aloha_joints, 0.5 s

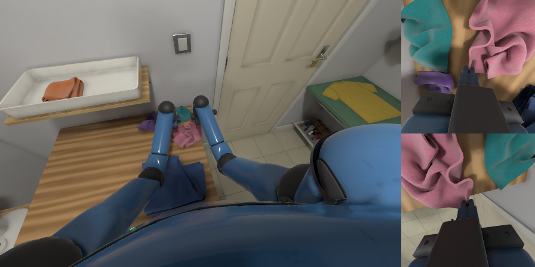R joints -9 25 89 0 -100 -82, 618 -134 825, 23 4 -97, 97 0 23, 5. L joints -22 30 81 -3 -98 -69, 620 13 828, 23 -4 -97, -97 -1 -23, 3. Torso joints 597. Base. Camera 98 -18 1510, 53 -14 -84, -26 -97 0
[-0.378, 0.529, 1.407, -0.049, -1.703, -1.196, 0.03, -0.149, 0.436, 1.552, 0.003, -1.751, -1.427, 0.05, 0.597, 0.000, 0.000, 0.000]

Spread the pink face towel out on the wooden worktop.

[-0.448, 0.403, 1.704, -0.164, -1.722, -1.169, 0.00, -0.140, 0.290, 1.871, -0.040, -1.746, -1.449, 0.03, 0.597, 0.000, 0.000, 0.000]
